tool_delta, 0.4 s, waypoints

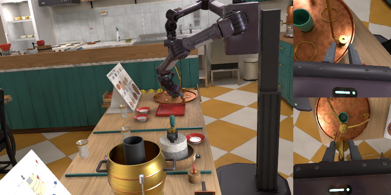R 156 345 2012, 1 100 0, -99 1 13, 32. L 171 591 1842, 50 71 50, 71 -1 -71, 29. Base. Camera 651, -3 30 95, 100 10 0

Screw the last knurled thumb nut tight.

R502504506499500500490 L473498464533505468500 B500500500
